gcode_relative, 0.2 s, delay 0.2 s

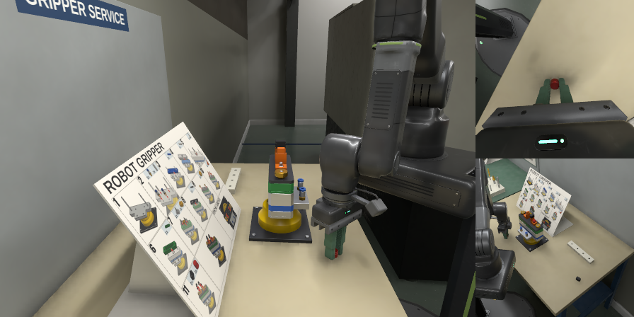R 37 359 793, 0 0 -100, 1 100 0, 17. Base. Camera -294 848 1201, 77 -55 -32, -59 -81 -3

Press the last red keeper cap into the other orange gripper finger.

G91 G1 X0.4 Y0.1 Z17.5 A0.0 B0.0 C0.0 S0.1
